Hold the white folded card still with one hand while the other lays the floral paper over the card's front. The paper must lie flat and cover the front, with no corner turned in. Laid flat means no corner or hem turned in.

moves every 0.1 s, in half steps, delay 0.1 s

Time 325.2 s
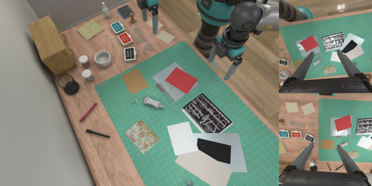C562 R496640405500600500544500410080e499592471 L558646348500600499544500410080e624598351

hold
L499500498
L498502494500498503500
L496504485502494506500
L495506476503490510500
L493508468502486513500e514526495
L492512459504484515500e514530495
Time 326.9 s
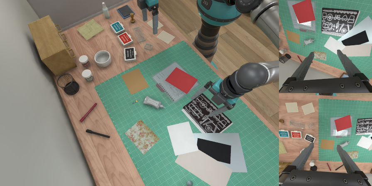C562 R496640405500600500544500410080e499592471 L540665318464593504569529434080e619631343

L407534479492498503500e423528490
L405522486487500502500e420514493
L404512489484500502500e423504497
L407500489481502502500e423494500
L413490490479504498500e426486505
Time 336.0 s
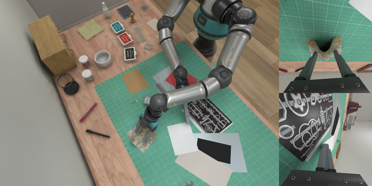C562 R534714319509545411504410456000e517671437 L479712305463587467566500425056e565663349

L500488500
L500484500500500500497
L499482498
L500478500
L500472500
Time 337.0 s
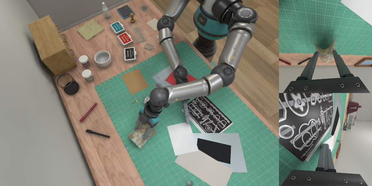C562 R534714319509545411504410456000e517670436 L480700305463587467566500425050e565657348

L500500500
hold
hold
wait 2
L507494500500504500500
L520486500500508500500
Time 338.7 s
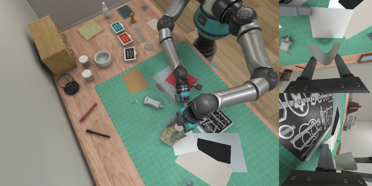C562 R534714319509545411504410456000e517670436 L514694303452586484530499405050e603656340

L540510497500514500500
L526508498500510500500
L512504499
hold
hold
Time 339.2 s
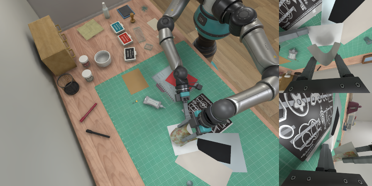C562 R534714319509545411504410456000e517670436 L524696302451586491518500402050e612655341

hold
hold
R498504501 L505520496
L508536494
L509536496
L506528498500498500500
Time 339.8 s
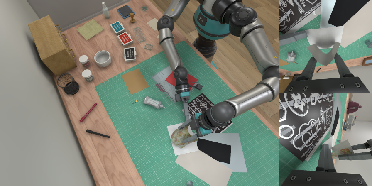C562 R534714319509545411504411455000e517670437 L525701301451587491518500402050e612655341

L502524499
L502524499
L500522500
L500524500
L500522500
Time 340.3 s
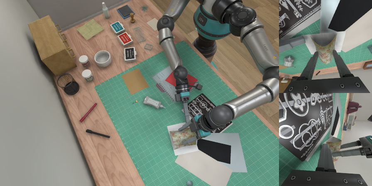C562 R534714319509545411504411455000e517670436 L526706301451587490519500402050e613656341

L500520500500500500505
L500516500
L500512500500500500506
L500510500
L500508500500500500504
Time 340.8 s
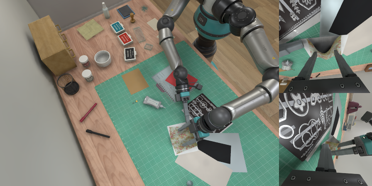C562 R534714319509545411504411455000e517670436 L526711301451587490519500402059e613657342

L500506500
L500504500500500500508
hold
L500500500500500500509
hold
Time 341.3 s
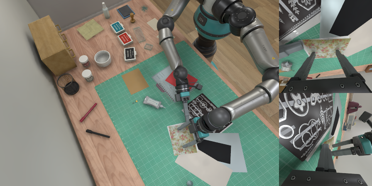C562 R534714319509545411504411455000e517670436 L526713301451586490519500402071e613658342

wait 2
L499498498
L499492498
L500482500
L500468500
L500458500
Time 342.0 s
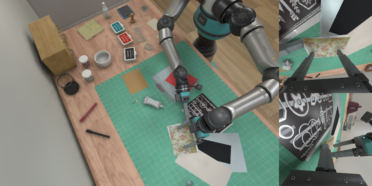C562 R534714319509545411504411455000e517670436 L526711301451587490519500402080e614657342

L500458500
L499462498
L499476498
L500492500
hold
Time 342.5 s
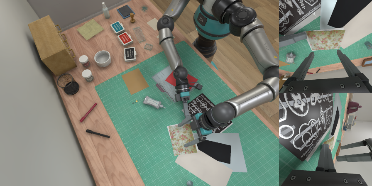C562 R534714319509545411504411455000e517670436 L526701301451587490519500402080e613656341

hold
L507502492503500500500
L515506484506500501500
L530514473511500502500
L540522463517500502500
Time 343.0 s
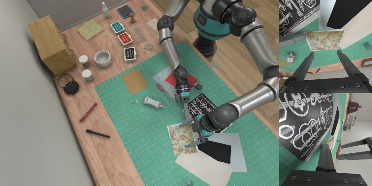C562 R534714319509545411504411455000e517670436 L527701300451587491519501402080e613656341

L538532467518500504500
L526536475515500504500
L515530486511500502500
L506522495
L502512499e498496497
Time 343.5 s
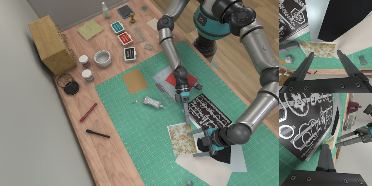C562 R534714319509545411504411455000e517670437 L535709293448585504518516403080e611658341

hold
L499498498500500500500
L500500500
hold
L500504500
L500508500
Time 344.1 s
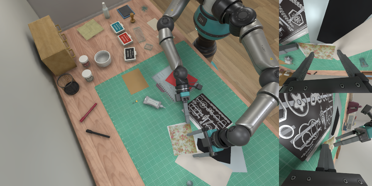C562 R534714319509545411504411455000e516670436 L536710293448585505518517403080e610658341

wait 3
L500502500
hold
L502502499
hold
hold
L500502503
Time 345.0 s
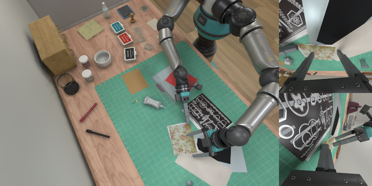C562 R534714319509545411504411455000e517670437 L536711293448585505518516403079e611658341

L499502508
L498500511
L498500511
L497502510
L497502510
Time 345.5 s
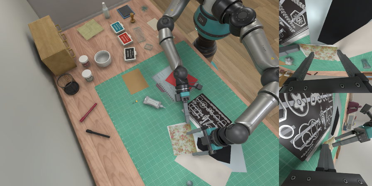C562 R534714319509545411504411455000e516670436 L535711294448585505518516403080e612658341

hold
L500500500
L500496497
L499490496
L499484496497500500500
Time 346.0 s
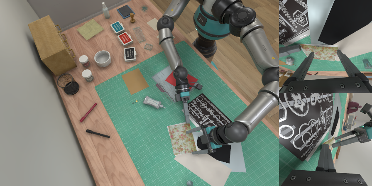C562 R534714319509545411504411455000e516670436 L535711296448585505518516403080e613657341

L496478498494500499500
L486466508489500498500
L473458518485500496500
L465466524483500498500
L464482525486500498500
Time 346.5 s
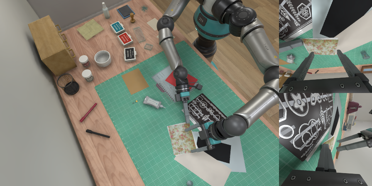C562 R534714319508545411504411455000e517670436 L532703297450586498518508402080e614655341

L472492519489500498500
L481496512
L492500506497500500500
hold
hold
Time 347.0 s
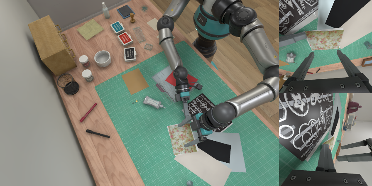C562 R534714319508545411504411455000e517670436 L526701301451587490519499402080e613655341

L500500500
R500502500
R500496500 L500492500
R498486501 L503482500
R497470510 L508466501
R497456522500500500515 L517454502
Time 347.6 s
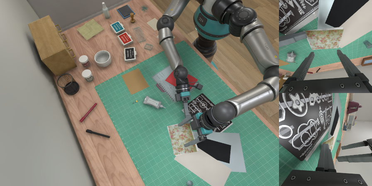C562 R534712319508545411504411455000e516669436 L526699301451587490519499402080e613655341

R496444535e458466527 L524450505
R495440546500500500530e452466536 L529452506
R494448549e456472538 L529460506
R495456546500498500526 L526468505
R497470532 L521476504
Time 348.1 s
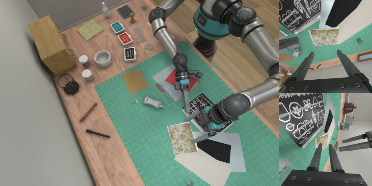C562 R533700328508545411504411455023e505662445 L532688302451586490519499402080e618652342

R500482520 L512486503
R502492509 L506494501
hold
hold
hold
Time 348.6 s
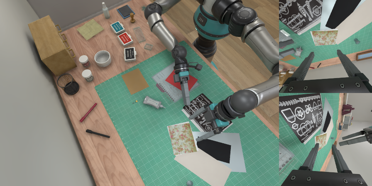C562 R533694334509545411504411455044e501659449 L536683303451587490519499402080e620651343

hold
hold
hold
hold
hold
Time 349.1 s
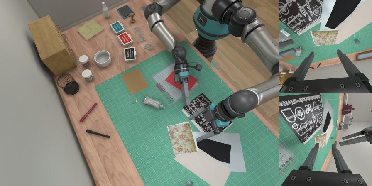C562 R533694334509545411505411455044e501659449 L536683303451587490519499402080e620651343

hold
hold
hold
hold
hold
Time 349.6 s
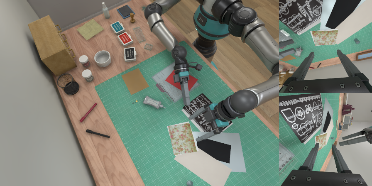C562 R533694334509545411505411455044e501659449 L536683303451587490519499402080e620651343

done
